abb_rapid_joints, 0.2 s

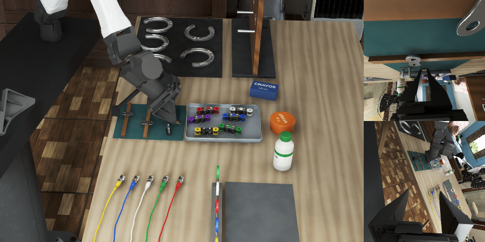R joints -17 -78 164 51 45 98, 218 -192 195, 67 53 -52, 72 -33 61, 75. L joints 37 41 100 4 124 41, 503 60 16, 71 17 -68, -25 97 -2, 13. Camera 835 -1192 1004, -19 77 -61, 97 24 0
T_ROB_R: MoveAbsJ [-17.4,-78.1,164.1,51.1,45.4,97.6], vmax, fine, tool0;
T_ROB_R: g_MoveTo 75.0;
T_ROB_L: MoveAbsJ [36.7,41.3,99.7,4.5,124.1,40.6], vmax, fine, tool0;
T_ROB_L: g_MoveTo 13.1;

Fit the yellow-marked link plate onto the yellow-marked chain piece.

T_ROB_L: MoveAbsJ [36.7,41.3,99.3,5.2,123.9,40.6], vmax, fine, tool0;
T_ROB_L: g_MoveTo 11.0;
